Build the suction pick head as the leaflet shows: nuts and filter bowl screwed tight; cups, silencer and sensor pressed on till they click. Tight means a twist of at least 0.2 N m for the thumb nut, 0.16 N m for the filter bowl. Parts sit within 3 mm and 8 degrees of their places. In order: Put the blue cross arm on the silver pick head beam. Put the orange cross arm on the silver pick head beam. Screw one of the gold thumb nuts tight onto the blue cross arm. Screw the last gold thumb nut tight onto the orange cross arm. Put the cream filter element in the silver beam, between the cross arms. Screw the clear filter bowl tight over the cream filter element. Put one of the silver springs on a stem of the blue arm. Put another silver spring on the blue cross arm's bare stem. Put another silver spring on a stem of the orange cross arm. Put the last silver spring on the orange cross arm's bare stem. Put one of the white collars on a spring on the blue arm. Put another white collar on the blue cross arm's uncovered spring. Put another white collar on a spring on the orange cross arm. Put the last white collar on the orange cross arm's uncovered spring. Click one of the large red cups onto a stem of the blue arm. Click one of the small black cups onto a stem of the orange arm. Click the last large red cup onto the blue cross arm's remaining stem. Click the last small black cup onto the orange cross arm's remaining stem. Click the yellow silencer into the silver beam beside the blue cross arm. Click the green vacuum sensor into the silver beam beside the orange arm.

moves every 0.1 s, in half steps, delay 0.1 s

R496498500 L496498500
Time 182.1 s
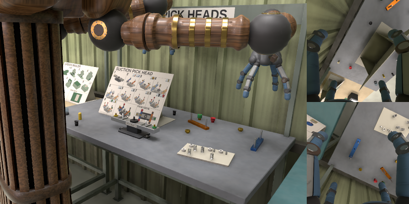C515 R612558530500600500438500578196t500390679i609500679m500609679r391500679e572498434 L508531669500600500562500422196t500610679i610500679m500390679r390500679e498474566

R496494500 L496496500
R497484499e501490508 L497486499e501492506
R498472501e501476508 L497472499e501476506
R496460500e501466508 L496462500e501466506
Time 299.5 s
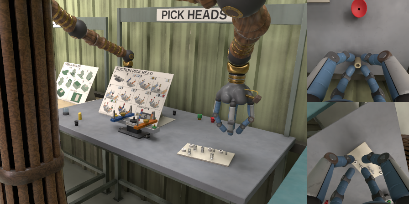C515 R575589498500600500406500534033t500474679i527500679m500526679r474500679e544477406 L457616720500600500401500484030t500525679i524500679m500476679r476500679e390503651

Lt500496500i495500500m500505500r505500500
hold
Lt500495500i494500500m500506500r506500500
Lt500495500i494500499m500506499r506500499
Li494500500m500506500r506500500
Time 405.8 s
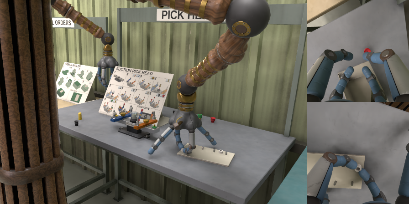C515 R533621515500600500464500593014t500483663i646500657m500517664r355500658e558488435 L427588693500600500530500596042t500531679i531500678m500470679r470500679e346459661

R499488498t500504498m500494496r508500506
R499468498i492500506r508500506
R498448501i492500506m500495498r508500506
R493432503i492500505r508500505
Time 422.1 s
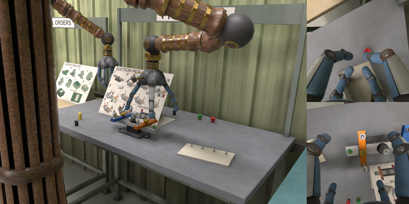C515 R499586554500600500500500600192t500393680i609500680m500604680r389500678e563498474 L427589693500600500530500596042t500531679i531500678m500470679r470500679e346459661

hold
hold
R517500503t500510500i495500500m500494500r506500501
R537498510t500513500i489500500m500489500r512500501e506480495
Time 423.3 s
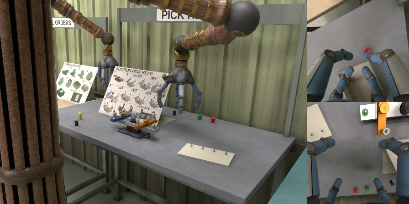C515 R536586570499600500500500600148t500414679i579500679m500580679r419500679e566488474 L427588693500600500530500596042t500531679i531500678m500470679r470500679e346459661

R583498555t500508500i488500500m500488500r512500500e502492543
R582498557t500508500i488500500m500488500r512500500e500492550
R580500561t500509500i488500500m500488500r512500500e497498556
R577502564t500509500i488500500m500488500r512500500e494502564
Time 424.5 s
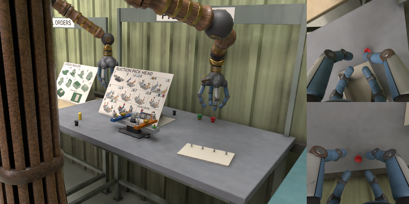C515 R582601613498600499500501600067t500452679i538500679m500538679r462500679e555495518 L427589693500600500530500596042t500531679i531500678m500470679r470500679e346459661

R509554511t500512500i494500500m500494500r506500500
R503540501t500512500i496500500m500496500r504500500
R498522496t500503500i497500499m500497499r503500499
Rt500503498i492500497m500492497r508500497
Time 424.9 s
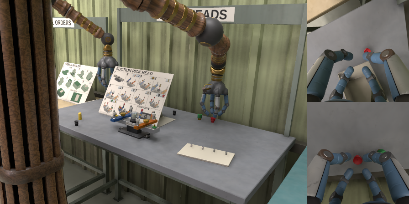C515 R584610615499600500500500600046t500465679i531500679m500531679r470500679e551500523 L427589693500600500530500596042t500531679i531500678m500470679r470500679e346459661

R498500496t500503500i499500500m500499500r501500500
Rt500502499i499500499m500499499r501500499
Rt500504499i497500498m500497498r503500498
R498500496t500501501i502500501m500502501r498500501
R498508496t500500501i500500501m500501500r499500500
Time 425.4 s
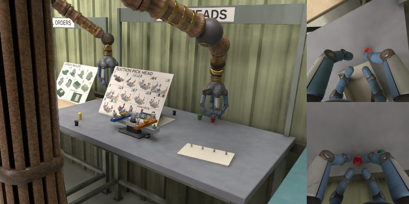C515 R584610615500600500500500600039t500468678i526500677m500526677r474500677e551501522 L427589693500600500530500596042t500531679i531500678m500470679r470500679e346459661

R498518496t500502499i497500499m500497499r503500499
R498520496t500502500i502500501m500502501r498500501
R499516498t500502499i499500499m500499500r501500500
R501512497t500504499i496500498m500496498r504500498
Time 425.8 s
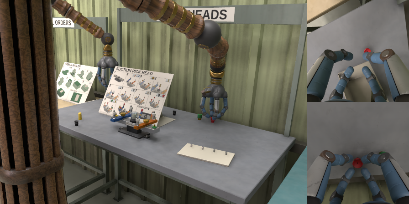C515 R584614615500600500500500600038t500470678i527500678m500527678r473500678e549503524 L427589693500600500530500596042t500531679i531500678m500470679r470500679e346459661

R498508496t500500501i503500501m500502501r497500501
hold
Ri505500502m500505502
R498498496
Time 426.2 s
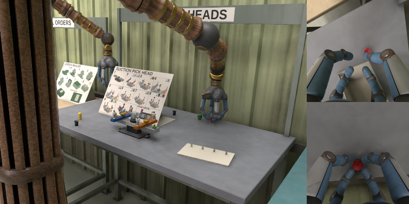C515 R584616615500600500500500600039t500470679i529500678m500528678r471500679e548504524 L427589693500600500530500596042t500531679i531500678m500470679r470500679e346459661

hold
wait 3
R498496495
hold
hold
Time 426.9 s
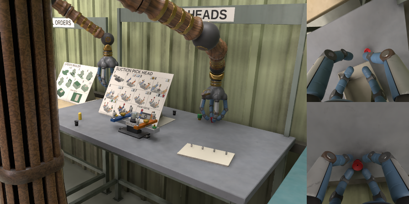C515 R583616615500600500500500600041t500470679i530500679m500530679r470500679e549504524 L427589693500600500530500596042t500531679i531500678m500470679r470500679e346459661

hold
Rt500506500i495500500m500495500r505500500
hold
Rt500506500r505500500
Rt500506500i495500500m500495500r506500500
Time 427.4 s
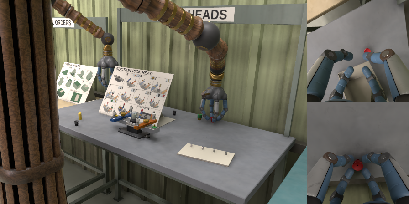C515 R583616615500600500500500600032t500475679i526500679m500526679r474500679e549504524 L427589693500600500530500596042t500531679i531500678m500470679r470500679e346459661

Rt500506500i495500500m500495500r505500500
Rt500506500i495500500m500495500r506500500
Rt500500499i498500500m500500499r501500499
Rt500507496i492500496m500490495r510500495
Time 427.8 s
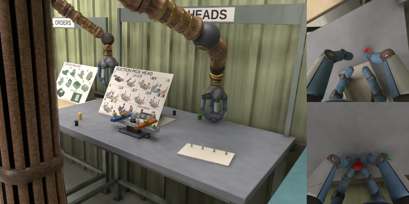C515 R583616615500600500500500600026t500479681i523500680m500524680r477500680e549504524 L427588693500600500530500596042t500531679i531500678m500470679r470500679e346459661

Rt500513492i484500490m500482490r518500489
Rt500517491i478500487m500476487r524500487
R498488496r523500487
R498468496t500512494i483500491m500482490r519501490
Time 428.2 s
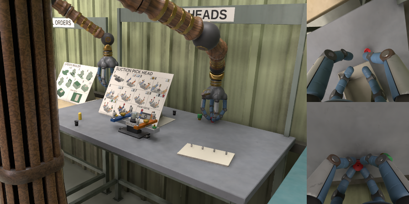C515 R583616615500600500500500600021t500481678i521500678m500521678r479499678e549503523 L427589693500600500530500596042t500531679i531500678m500470679r470500679e346459661

R498446495t500510495i486499493m500486493r515501493e517470495
R493430490t500509495r514501493e524460485
R482422479t500510495i486499492m500485492r515501492e530460469
R469418465t500512494i484499491m500483491r517501491e533460452
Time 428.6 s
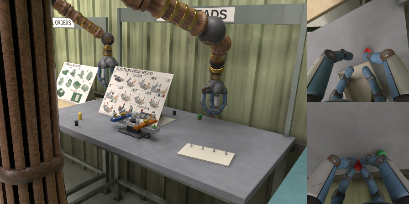C515 R582603613501600500500500600020t500482678i520500678m500521678r480500678e556495516 L427588693500600500530500596042t500531679i531500678m500470679r470500679e346459661

R455422452t500513493i482499489m500481489r519500489e533464441
R442434443t500514492i481499489m500480488r520500488e529470441
R429450440e522478442
R423462440m500481489r519501489e517484449
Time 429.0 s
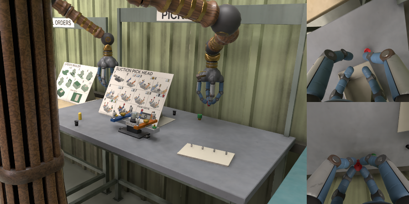C515 R571588603501600501500499600019t500482678i519500677m500520677r481499678e563487500 L427588693500600500530500596042t500531679i531500678m500470679r470500679e346459661

R418472443e512488458
R412478445
R407486449
R405492455
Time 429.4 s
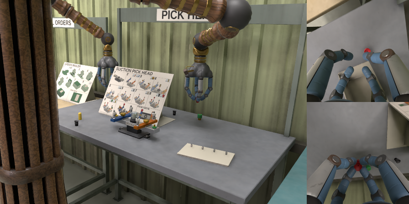C515 R552582591501600501500499600019t500482678i519500677m500520677r481500678e566485489 L427588693500600500530500596042t500531679i531500678m500470679r470500679e346459661

R401494461498498501500e499506494
R398498467e498504510
R396500474
R395500481
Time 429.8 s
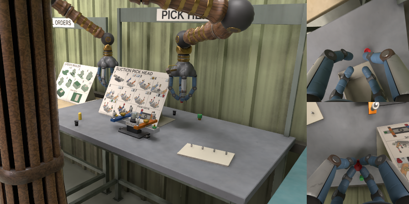C515 R530581583501600501499499600018t500482678i519500677m500520677r481500678e566487488 L427588693500600500530500596042t500531679i531500678m500470679r470500679e346459661

R397500489499498503500
R395500494e487518550
R395500501
R396502507
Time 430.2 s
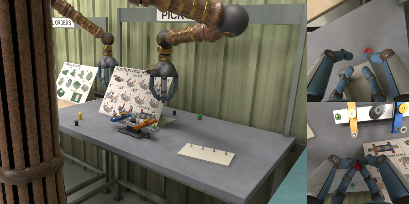C515 R507581581501600500498500600018t500482678i519500677m500520677r481500678e563491498 L427588693500600500530500596042t500531679i531500678m500470679r470500679e346459661

R396502513
R398502517e467526578
R408504519e466520576
R419508519501498502500
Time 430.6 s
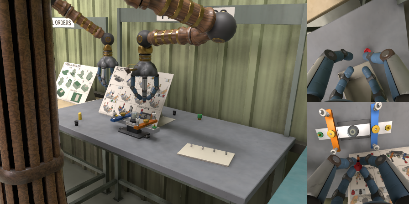C515 R484582585501600500498500600018t500482678i519500677m500520677r481500678e556497514 L427588693500600500530500596042t500531679i531500678m500470679r470500679e346459661

R439512516
R465518509
R484516503
hold
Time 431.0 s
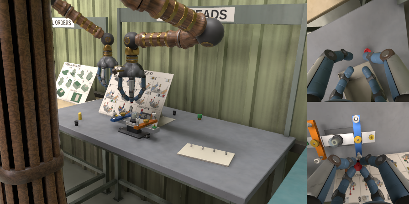C515 R473585589500600500498500600019t500482678i519500677m500520677r481500678e551501521 L427589693500600500530500596042t500531679i531500678m500470679r470500679e346459661

R498500496
R498500496500500500500
hold
R501500497
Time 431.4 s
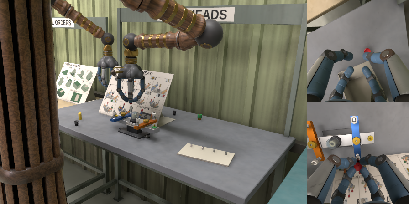C515 R472586589500600500498500600019t500482678i519500677m500520677r481500678e551502522 L427588693500600500530500596042t500531679i531500678m500470679r470500679e346459661

R503504497
R502508495
R500508496
R501506497
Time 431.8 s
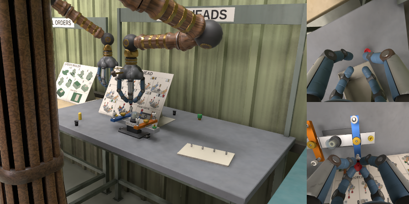C515 R472587589500600500498500600019t500482678i519500677m500520677r481500678e550503521 L427589693500600500529500596042t500531679i531500678m500470679r470500679e346459661

R499506498
R499508498i481498489
R501512497
R501514497
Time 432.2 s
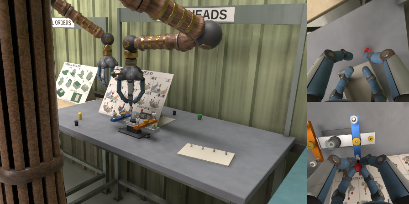C515 R472588589500600500498500600018t500483678i519500677m500520677r481500677e550503521 L427588693500600500530500596042t500531679i531500678m500470679r470500679e346459661

R501518497i481500489m500481489r519500489
R500522496
R502526495
R503524497
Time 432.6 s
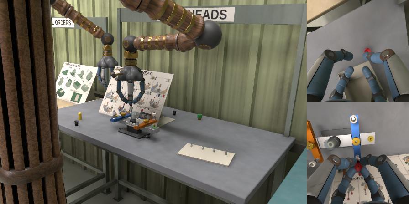C515 R472589589500600500497500600016t500484677i518502676m502519677r484498676e550504521 L427589693500600500530500596042t500531679i531500678m500470679r470500679e346459661

Ri482497491m498481490r515505492
hold
Rt500510494i483496490m497481490r514507492
hold
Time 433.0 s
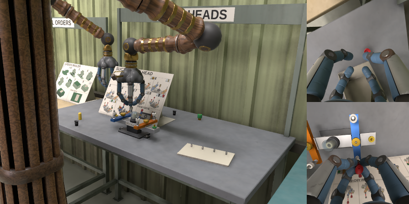C515 R472591589500600500497500600015t500485676i518502677m502519677r485496675e550504521 L427589693500600500530500596042t500531679i531500678m500470679r470500679e346459661

Rm497480489r514508492
hold
R502508495
R500510496t500509495r514509493e498498505
